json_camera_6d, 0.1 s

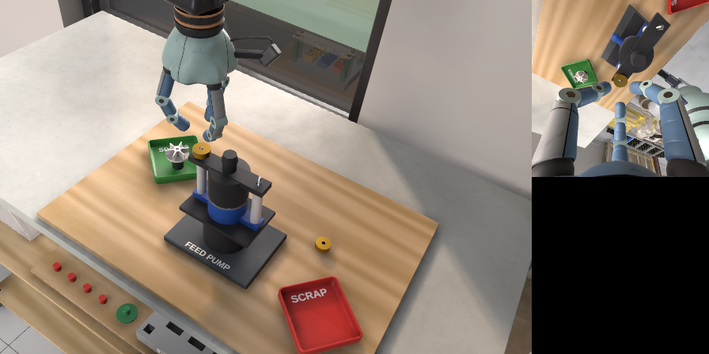R -93 -78 692, -8 70 71, -47 61 -64, 31, tips 0 -24 147, 20 12 147, -21 12 147. Camera 689, 9 -70 -71
{"arm": {"position": [-0.093, -0.078, 0.692], "rotation": [0.881, 0.384, -0.275, -0.466, 0.606, -0.645], "gripper": 0.031, "thumb": [0.000, -0.024, 0.147], "index": [0.020, 0.012, 0.147], "middle": [-0.021, 0.012, 0.147]}}

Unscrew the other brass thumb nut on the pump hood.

{"arm": {"position": [-0.092, -0.073, 0.696], "rotation": [0.882, 0.384, -0.273, -0.464, 0.607, -0.645], "gripper": 0.025, "thumb": [0.000, -0.018, 0.147], "index": [0.016, 0.010, 0.147], "middle": [-0.016, 0.009, 0.147]}}
